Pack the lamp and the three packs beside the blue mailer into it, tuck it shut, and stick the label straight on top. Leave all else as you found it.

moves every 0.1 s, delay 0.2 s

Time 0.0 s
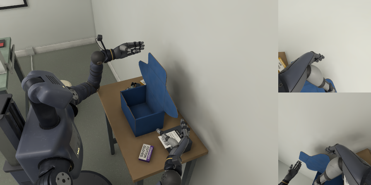C541 R537678397461487591592497539096t515488623i521606624m504606625r487607622l472604602e484740308 L503644502595483473470486406096t515512623i521394624m504394625r487393622l472396602e429722517

hold
R499502497499501506500
R498505492499503515500
R496509486498506523500
R495511483497507528500
R494511482498507531500
R494511483498507532500e489492476
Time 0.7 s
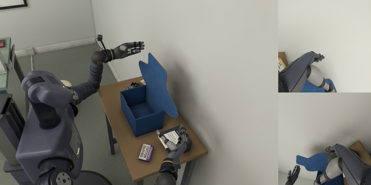C541 R536681392473479594591526532096t515488623i521606624m504606625r487607622l472604602e480738298 L503644502595483472470486406096t515512623i521394624m504394625r487393622l472396602e429722517

R494510483498508532500e491491479
R494510483498508531500e493489480
R494510483498508531500e495488481
R493510483498509531500e497486484
R493509484498510531500
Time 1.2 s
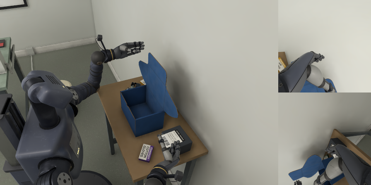C541 R534687382502474597564574519096t515488623i521606624m504606625r487607622l472604602e475732286 L503644502595483472470486406096t515512623i521394624m504394625r487393622l472396602e429722517

R493508485497510531500
R492508486497511531500
R492508487497512530500
R492507487497512530500
R491506488497513529500
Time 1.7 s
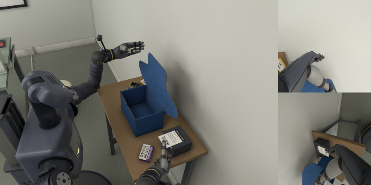C541 R531692374533489594516599506096t515488623i521606624m504606625r487607622l472604602e476724279 L503644502595483473470486406096t515512623i521394624m504394625r487393622l472396602e429722517

R491506488497514529500
R491506488497515529500
R491506489497515529500
R491506490497516528500
R491506490497517528500
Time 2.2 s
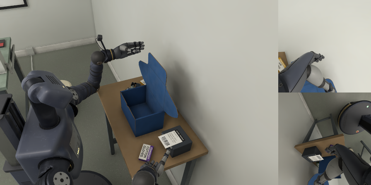C541 R527697367555518581463593505096t515488623i521606624m504606625r487607622l472604602e481715277 L503644502595483473470486406096t515512623i521394624m504394625r487393622l472396602e429722517

R491505490497517527500
R491505490496517527500
R491505490496517527500
R492505490496517527500
R492505491495517527500e504485498
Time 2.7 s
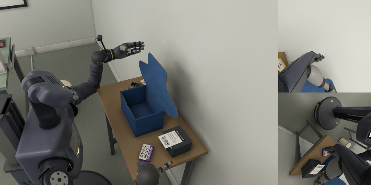C541 R522701362561549563428568516096t515488623i521606624m504606625r487607622l472604602e484710278 L503644502595483473470486406096t515512623i521394624m504394625r487393622l472396602e429722517

R492504491495517527500e503485497
R493503490494518527500
R494504490494516526500
R495503492494514523500e502489499
R496503493494512520500e500487496
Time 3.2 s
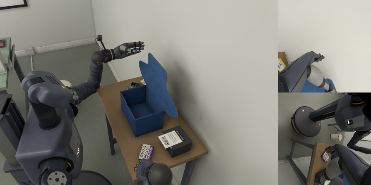C541 R517705355541584537412525540096t515488623i521606624m504606625r487607622l472604602e487703278 L503644503595483473470486406096t515512623i521394624m504394625r487393622l472396602e429722517

R497502494495509516500
R498501496497505510500
hold
hold
R499500500500500500500
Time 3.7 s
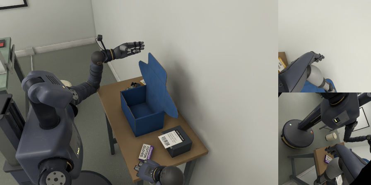C541 R515706352523594526415506551096t515488623i521606624m504606625r487607622l472604602e487700278 L504644502595483473470486406096t515512623i521394624m504394625r487393622l472396602e429722517

B496500497
B486500488
B472501475
L496497498 B459501462
L496497497 B449502454
R498499499 L498499499 B443503449
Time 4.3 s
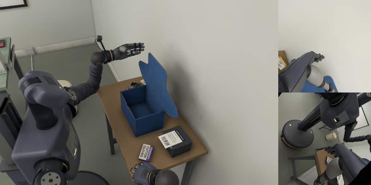C541 R509706348523594525416506554096t515488623i521606624m504606625r487607622l472604602e478700274 L503644498594483469467486407096t515512623i521394624m504394625r487393622l472396602e428722515

B439503445
B439503447
B442503450
B448502455
B458502464
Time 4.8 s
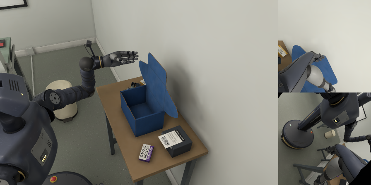C541 R463706324529594520430506571096t515488623i521606624m504606625r487607622l472604602e413700258 L489644473585483450448486416096t515512623i521394624m504394625r487393622l472396602e420722505

B470501474
B484501486
R503501501 L503501501 B496500500
B501500513
L502501501 B501500527
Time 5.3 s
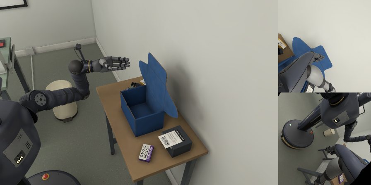C541 R439706317531594517437507578096t515488623i521606624m504606625r487607622l472604602e388700257 L480643462579482442440486422096t515512623i521394624m504394625r487393622l472396602e416722501

R500499501 L498500502 B500500541
R499499502 B500500552
B500500562
L500500501 B500500569
B500500573
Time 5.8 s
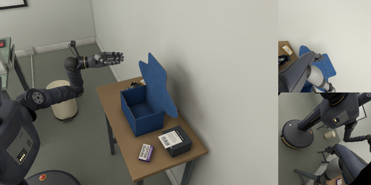C541 R448706328528594521429506570096t515488623i521606624m504606625r487607622l472604602e404700262 L471644477586483451449486415096t515512623i521394624m504394625r487393622l472396602e402722508

R500499501 B500500574
B500501573
R500500500 B500501569
B500501562
L500500499 B500501553
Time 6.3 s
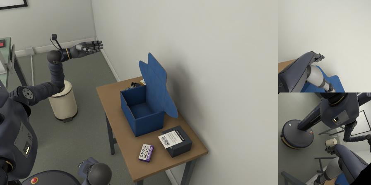C541 R461706358522594527413506548096t515488623i521606624m504606625r487607622l472604602e436700282 L443644507596483476473486405096t515512623i521394624m504394625r487393622l472396602e368722519

B499501541
R500500499 L501500499 B499501527
R500500498 B500501513
R500500497 L502499498 B505501503
L502500499 B516501499
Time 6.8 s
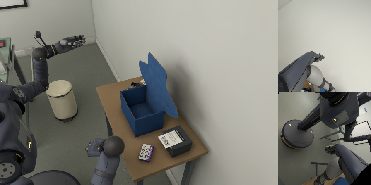C541 R464706379516594531405506531096t515488623i521606624m504606625r487607622l472604602e454700300 L419644523598483494491486401096t515512623i521394624m504394625r487393622l472396602e344722520

B531500498
B544500495
B553500495
B558500496
B560500496
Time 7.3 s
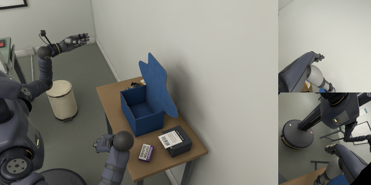C541 R478706385516594531405506531096t515488623i521606624m504606625r487607622l472604602e471700307 L432644529598483495492486401096t515512623i521394624m504394625r487393622l472396602e360722527

B557500497
B550500497
R499499500 B540499497
B528499497
B513499499
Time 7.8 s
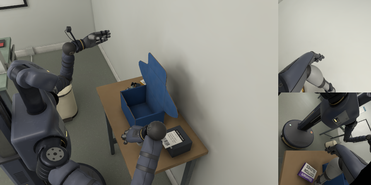C541 R504706395516594531405506531096t515488623i521606624m504606625r487607622l472604602e493700316 L459644539598483495492486401096t515512623i521394624m504394625r487393622l472396602e382722536

hold
hold
hold
hold
hold
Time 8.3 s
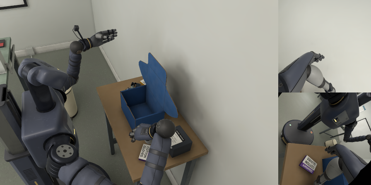C541 R510706396517594531405506532096t515488623i521606624m504606625r487607622l472604602e499700318 L466644541598483494491486401096t515512623i521394624m504394625r487393622l472396602e390722539

hold
hold
hold
hold
B500500500
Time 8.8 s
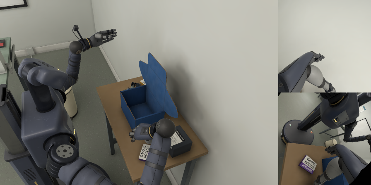C541 R510706397516594531405506531096t515488623i521606624m504606625r487607622l472604602e500700319 L465644541598483494492486401096t515512623i521394624m504394625r487393622l472396602e390722539

Li501500500r500505501
Lm501500500r500528499l501515506
Li502500500m502500500r501560478l505546502
Lr502558452l507563477
Lr504532448l506546454
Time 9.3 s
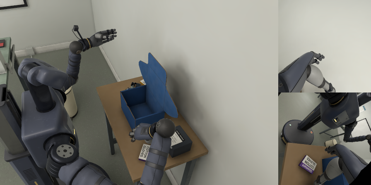C541 R510706397516594531405506531096t515488623i521606624m504606625r487607622l472604602e500700319 L465644541598483494492486401096t515512623i522395624m505394625r486427619l473416609e390722539

Lr502507468l503517460
Lr500500489l501500479
hold
Lr500500499
Ri501500500r500495501 Ll500500498
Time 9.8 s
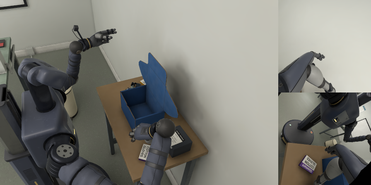C541 R510706397516594531405506531096t515488623i521606624m504606625r487607622l472604602e500700319 L465644541598483494492486401096t515512623i523394624m506394625r490460567l479461561e390722539

Rm501500500r500472499l501485506
Ri502500500m502500500r501440477l505454502
Rr502442452l507437477
Rr505468448l506454454
Rr502494469l504483458
Rr500500489l501499481
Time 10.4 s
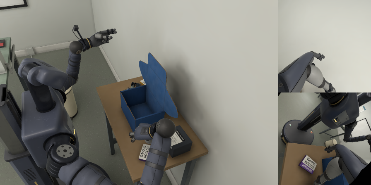C541 R510706397516594531405506531096t515488623i523605624m506606625r488547598l474556603e500700319 L465644541598483494492486401096t515512623i523394624m506394625r490460566l478461560e390722539

Rl500502495
R500505500501501500500t500505501i500493501m500495500r500500499l501501497
R499518502503503499500r500500499
R499529503503503499500t500505501m500495500
R501534502501500500500t500504501m500499500
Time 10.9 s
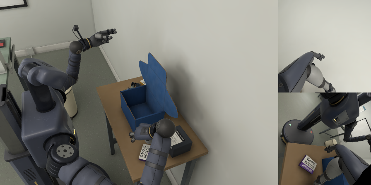C541 R510708397517593532406506533096t515491624i523601625m506604625r490540567l479539560e498701317 L465644541598483494492486401096t515512623i523394624m506394625r490460566l478461560e390722539

R502534502498498500500t500512502i500495501m500495500r500500498l500500499
R502529502497498500500t500503500i500499500m500499500r499500500l500499500
R501520502498498501500t500509501i500495501m500495500r500500499l500500499
R501509501t500495499i501503500m501500500r500500501l500500501
hold
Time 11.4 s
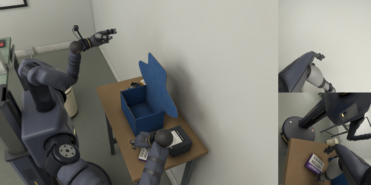C541 R511724399517594531405507532082t515500625i523596626m506599625r490540565l479539559e495707315 L465644541598483494492486401096t515512623i523394624m506394625r490460566l478461560e390722539

Rm500501500
hold
R501504500t500506500i500495500m500493500
R502513501t500511500i500490500m500488500
R504520501t500511500i500490499m500488500
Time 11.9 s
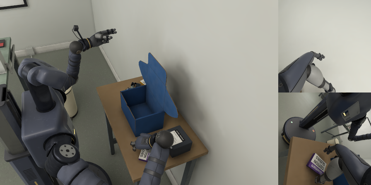C541 R511726399516594531405506531087t515496625i524598626m506598625r490540566l479539560e495707316 L465644541598483494492486401096t515512623i523394624m506394625r490460566l478461560e390722539

R503519502t500510499i500491499m500488500
R502514502t500510500i500490500m500488500
R501507501t500510500i500488500m500495500
Rt500503500i500495500
Rt500499500i499500500m500499500
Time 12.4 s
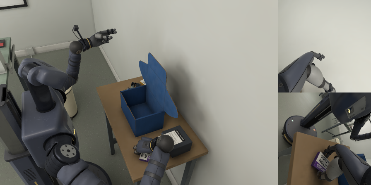C541 R512734400516594531405506531052t515512625i524580626m506579626r490540566l479539560e494710315 L465644541598483494492486401096t515512623i523394624m506394625r490460566l478461560e390722539

Rt500503500i500499500m500496500r500500499l500500499
Rt501509500i500496500m500494499r500500497l500500497
Rt501512499i500495500m500494499l501500497
Ri500495499r500500497
Rt501513498i500494499m500493498r500500497l501501497
hold
Rr500500497l500500498
Rt500512499r500500497l500500498
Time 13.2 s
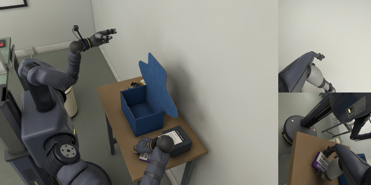C541 R512734400516594531405506531050t515513624i524578625m506578625r490540561l479540555e494710315 L465644541598483494492486401096t515512623i523394624m506394625r490460566l478461560e390722539

hold
Rr500501498l500501498
hold
R499495500 L504503502501502503500t500494501i500510501m500507500
R498481499499501499500r499501499l500501499 L513510506502507509500t500488501i500514501m500512500
R497466502498504499500 L523518509503511516500t500487501i501508500m500512500
R496456509497508498500 L530527511505514521500t500494500i501504500m500505500
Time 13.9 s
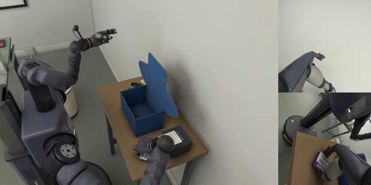C541 R512734399516594531405506531050t515513624i524578625m506578625r490541558l479541552e494710315 L466644541599484493491486401096t515511623i523397625m506396625r490460566l478461560e389722539

R497454517497511497500r500501499l500500499 L533533510507515523500t500498500
R501455524496515497500 L533537507508515522500t500488501i499508501m500506500r500500498l501500499
R505458529496518497500 L533539504509514521500t500496500i500501500m500501500r500500499l501500500
R508461534496520496500 L532541503509513521500t500501500m500501500
R508466537497521496500 L531541502510513521500r500500501l500500501
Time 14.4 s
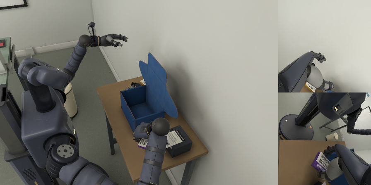C541 R511712406524594522412512546050t515513624i524578625m507578625r490542556l478542551e502701323 L481660545593522469471490405074t515497625i524409626m506407625r490460566l479461559e385715542

R506472539499521497500 L531541502510513521500
R504479541500522498500 L532542501510513521500
R502487546501524499500 L532542499510513520500
R499493549502525499500 L532542499510513520500
R497497548503526499500 L532542499511513520500
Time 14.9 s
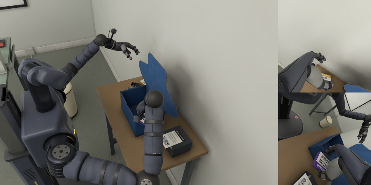C541 R516694427535594504440519578050t515513624i524578625m507578625r490542556l478542551e512687347 L499687545564563456450491414075t515498625i524409625m506408625r490460566l479461560e397708544

R497500542504525499500 L532542497512514520500
R497501533504522499500 L531542495514514520500
R498501524504519498500e500504525 L528541494515513518500
R498500519503515498500e497531539 L524539492516513514500
R498501513502512499500e491551550 L519534492515513510500
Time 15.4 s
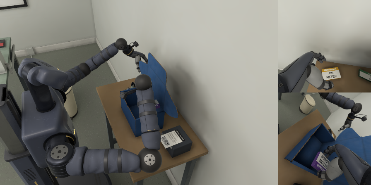C541 R515693449536593492480515597050t515513624i524578625m507578625r490542556l478542551e513683363 L515711544523590462433487427075t515498625i524409625m506408625r490460566l479461560e419706539

R499502506501507500500e491538534 L514527493513511505500
L508518494510507502500
L502509495506504501500
hold
L500500500
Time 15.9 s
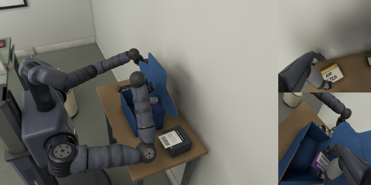C541 R514693454535593490495513599050t515513624i524578625m507578625r490542556l478542551e510697377 L522726541505598482422493438075t515498625i524409625m506408625r490460566l479461560e425708536

hold
R500505500
R500516499
R500528499
R500537500
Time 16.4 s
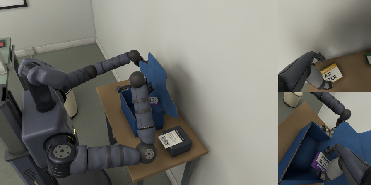C541 R514695454535593490495513599050t515513624i524578625m507578625r490542556l478542551e510699376 L522726541505598482421493439075t515498625i524409625m506408625r490460566l479461560e425708536

R499540500t502512499r500501500
R499541500
R500540499
R500537499
R500533500
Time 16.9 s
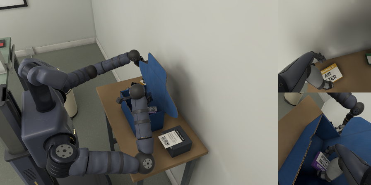C541 R514713454535593490495513599050t516513624i524578625m507578625r490543556l478542551e508710371 L522726541505598482421493439075t515498625i524409625m506408625r490460566l479461560e425708536

R499528500500499500500
R499522500t499512499
R499517500
R500512500
hold
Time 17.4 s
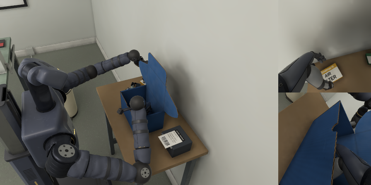C541 R514730454535593490494513599050t516513624i524578625m507578625r490543556l478542551e505719366 L522726541505598482421493439075t515498625i524409625m506408625r490460566l479461560e425708536

hold
Rt501511499i499496500m500495499
Rt500504500i500498500m500498500
Rt500499500i500501500m500501500
R500497500t500498500i500502500m500502500
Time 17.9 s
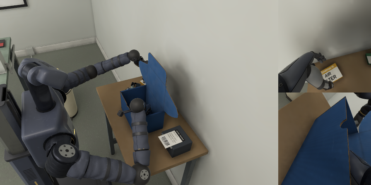C541 R514733454535593490494513599050t515513625i524578625m507578625r490543556l478542551e504721365 L522726541505598482421493439075t515498625i524409625m506408625r490460566l479461560e425708536

R500484501498496498500t500497500i500503500m500503500
R499470503497490496500t500496500i500504500m500504500
R498464504494483491500t500496500i500506500m500507500r500499502l500499503
R497466503492477486500i500505500r500498506
R497471501490474484500r500499505l501498506
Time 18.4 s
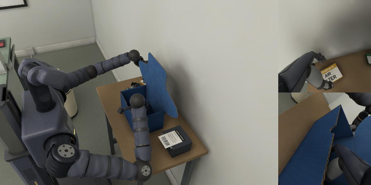C541 R514722455543590491481519596061t515508625i524583625m507584625r490542557l478541551e507714369 L522726541505598482421493439075t515498625i524409625m506408625r490460566l479461560e425708536

R498476499490474484500
R498479497490474484500r500500502l500500503
R499481496490474484500r500500502l500500502
R499482495490474484500r500500502
R499483494490474484500r500500502
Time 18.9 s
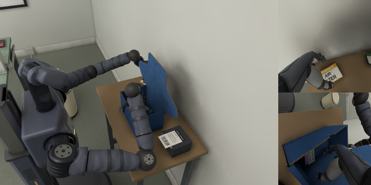C541 R514710455568574502451543576065t515506625i524586625m507587625r490541562l478540557e510702372 L522726541505598482421493439075t515498625i524409625m506408625r490460566l479461560e425708536

R500484493490474483500r500500502l501500501
R501485492490474483500
R501485492490474484500r500499501
R501485492489474484500r500499501
R501485491489474484500
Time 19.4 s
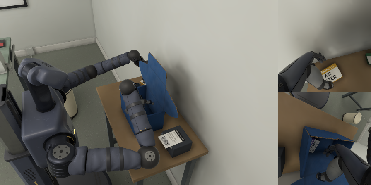C541 R514699452581551530441574533065t515506625i524586625m507587625r490541565l479539559e512691368 L522726541505598482421493439075t515498625i524409625m506408625r490460566l479461560e425708536

R502485491489475483500
R502486490489475483500
R503487490489475483500
R503487489488475484500
R502488489488475484500
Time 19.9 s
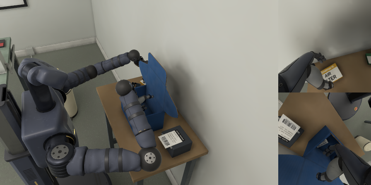C541 R515691448573535559463592491065t515506625i524586625m507587625r490540566l479539559e513683360 L522726541505598482421493439075t515498625i524409625m506408625r490460566l479461560e425708536

R503489489488475483500
R503491488488475483500
R503492488488475483500
R503492488488475483500
R503493487488475483500
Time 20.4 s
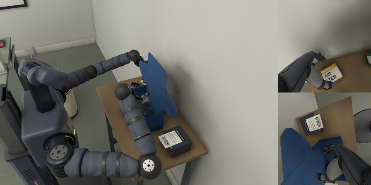C541 R515685442550532580504592461065t515506625i524586625m507587625r490540566l479539559e512679349 L522726541505598482421493439075t515498625i524409625m506408625r490460566l479461560e425708536

R503494487488475483500
R503495487488476482500
R503495488488476482500
R503496487487475482500
R502497487487475482500
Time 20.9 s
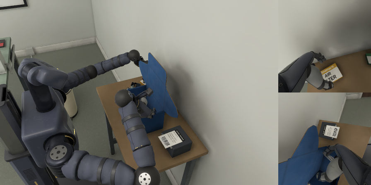C541 R516682436525538589547576454065t515506625i524586625m507587625r490540566l479539559e510678338 L522726541505598482421493439075t515498625i524409625m506408625r490460566l479461560e425708536

R502497487488476482500
R502497487488476482500
R501498487488476482500
R501498487488476482500
R500498487488476481500
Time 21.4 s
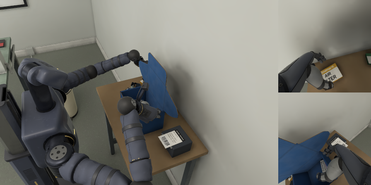C541 R516681429500555584585544471065t515506625i524586625m507587625r490540566l479539559e505678326 L522726541505598482421493439075t515498625i524409625m506408625r490460566l479461560e425708536

R500498487488476481500
R499499488488476481500
R498500488488477481500
R497500487488477480500
R496500486488477480500
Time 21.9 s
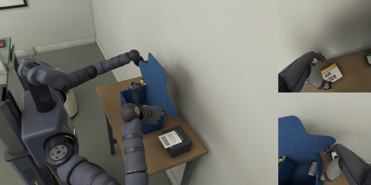C541 R516681422489574566599508507065t515506625i524586625m507587625r490540566l479539559e499679316 L522726541505598482421493439075t515498625i524409625m506408625r490460566l479461560e425708536

R495501486489477479500
R494502486489477479500
R493503486489478478500
R493503486490479478500
R492504487491481479500
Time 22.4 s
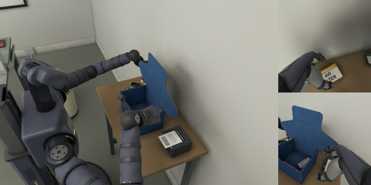C541 R513683414498590544584478549065t515506625i524586625m507587625r490540566l479539559e493680307 L522726541505598482421493439075t515498625i524409625m506408625r490460566l479461560e425708536

R492504488491483481500
R493503491493486484500
R495502493495490488500
R497501496497494494500
R499501499499498498500
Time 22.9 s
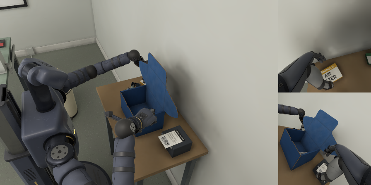C541 R510684407518593532554463576065t515506625i524586625m507587625r490540566l479539559e486682300 L522726541505598482421493439075t515498625i524409625m506408625r490460566l479461560e425708536

hold
R500500500
L499501500
L496510500500499500500
L492518500
L492520500
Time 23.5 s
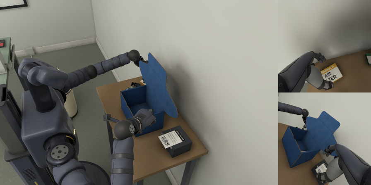C541 R510685406521593531550462578065t515506625i524586625m507587625r490540566l479539559e484682298 L522727541505598482421493439075t515498625i524409625m506408625r490460566l479461560e424709536

L494516500
L497509500
hold
hold
Lt500493500i500508500m500508500
